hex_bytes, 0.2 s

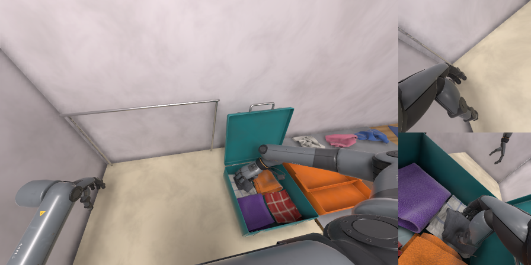R 256 715 330, 0 100 1, -98 0 -18, 35, tips 17 21 123, 26 72 124, 6 72 124, -15 70 121. L -451 606 212, 4 98 -20, 18 -20 -96, 80, tips 17 2 123, 28 -94 125, 6 -95 124, -17 -94 121. Base. Head -10 45. Camera 757, 0 71 71, 100 0 0

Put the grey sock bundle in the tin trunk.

80182480A8008008008378007C280180281880180083D7FF7F88308008008008008008008002C5800800800800800800800800800800800800800800800800800
